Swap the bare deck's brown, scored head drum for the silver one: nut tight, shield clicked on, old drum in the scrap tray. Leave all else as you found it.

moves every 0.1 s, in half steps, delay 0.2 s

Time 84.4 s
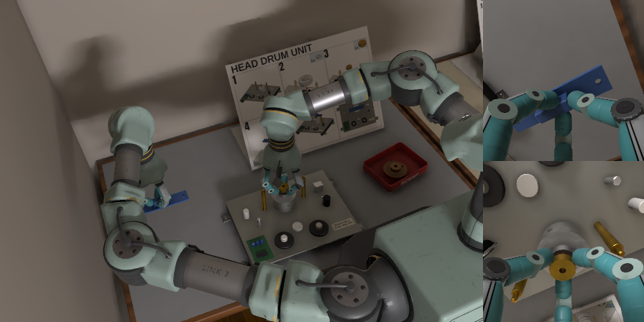C546 R506741461500600499422500563023t500480647i516509647m483510647e575665463 L430727445500600500406500466012t500513645i512492645m488493646e440682376

R503498499500550500500t500511495i489493493m514492493
R504498497500598500500t500511495i488493493m514492493e499514502
R504496497500640500500i488494494
R504496497500662500500t500510496m512491494
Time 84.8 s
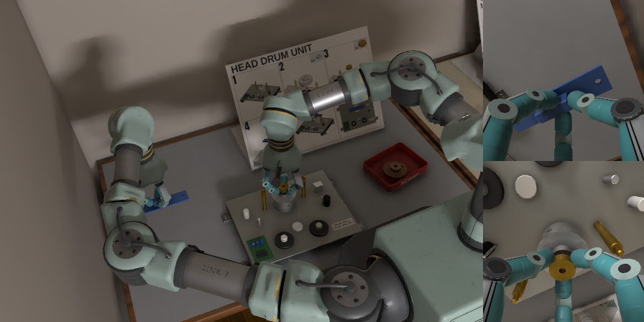C546 R506741461500600499426500567021t500481647i515508647m484509647e575665463 L430727445500600500406500466012t500513645i512492645m488493646e440682376

R504496497502668501500i486495493m512490493
R504496497502672501500t500511495i485494492m514489492
R504496497502672501500t500513494i483493491m516488490
R504496497499672502500i482493490
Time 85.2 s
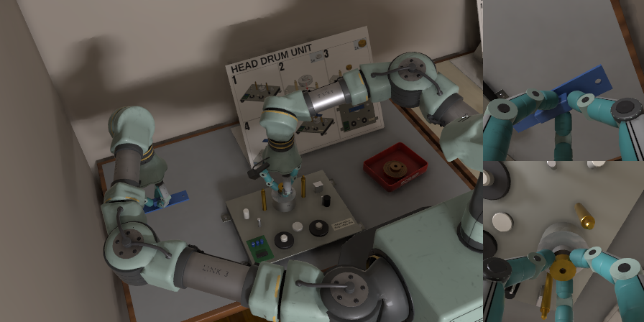C546 R506741461500600500491500600020t500482646i515507646m485510647e575666463 L430727445500600500406500466012t500513645i512492645m488493646e440682376

R504496497499672502500m516487490
R504496497499672502500
R504496497500672500500
R502496496500672500500
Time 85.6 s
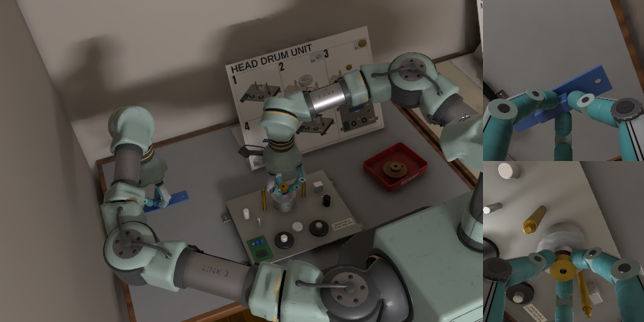C546 R506741461500600500572500570019t500482646i515508646m485510647e576667464 L430727445500600500406500466012t500513645i512492645m488493646e440682376

R502496496500672500500 Lt500492496i484507491m518506490
R502496496500672500500e496522503
R502496496502672501500
R502496496502672501500
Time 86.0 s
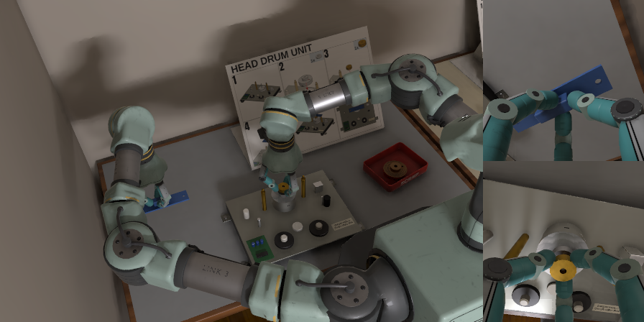C546 R506741461500600500599500488019t500482646i515508646m485510647e576668464 L430727445500600500406500466012t500513645i512492645m488493646e440682376

R502496496502672501500
R501496498499672502500
R501496498499672502500
R501496498499672502500i481494490m515487490
